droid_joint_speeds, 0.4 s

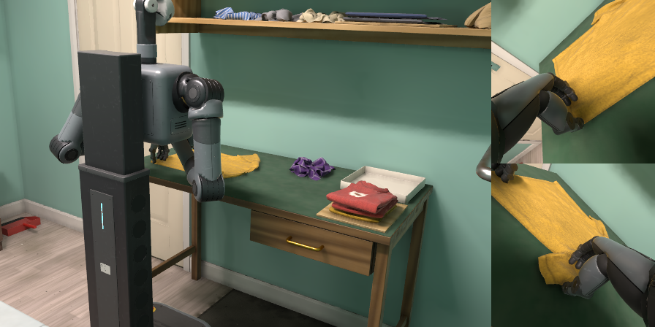R joints -10 15 -58 124 -27 -79 44, 362 2 17, 1 0 -100, 98 17 1, 39, tips 16 18 124, 26 74 124, 6 74 124, -15 75 121. L joints -27 24 -8 134 10 -67 14, 403 291 17, 1 1 -100, -100 3 -1, 37, tips 16 -20 124, 26 -73 124, 6 -73 124, -15 -74 121. Torso joints 656. Base. Camera -1134 -1156 637, 80 52 -29, 55 -84 3

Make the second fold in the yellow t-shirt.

[0.00, 0.00, 0.00, 0.01, -0.01, 0.00, 0.00, 0.80, 0.001, 0.041, -0.008, -0.003, -0.026, -0.003, 0.000, -0.011, -0.004, 0.002, -0.015, 0.000, -0.01, 0.00, 0.01, 0.00, 0.01, 0.02, -0.01, 0.86, 0.003, -0.049, -0.011, -0.002, 0.022, -0.004, 0.000, 0.016, -0.002, 0.000, 0.015, 0.000, 0.000, 0.000, 0.000, 0.000]
